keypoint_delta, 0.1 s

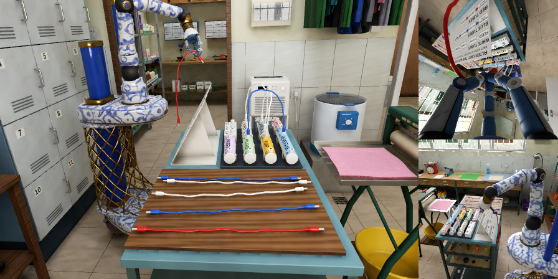R -69 138 1591, 28 78 -56, 91 -3 41, 0, tips 0 -8 147, 5 3 146, -7 7 148. Base. Camera 1345, -1 37 93, 100 4 0

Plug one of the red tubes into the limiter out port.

R500500500t500508495i493495496m510492494 B500508487
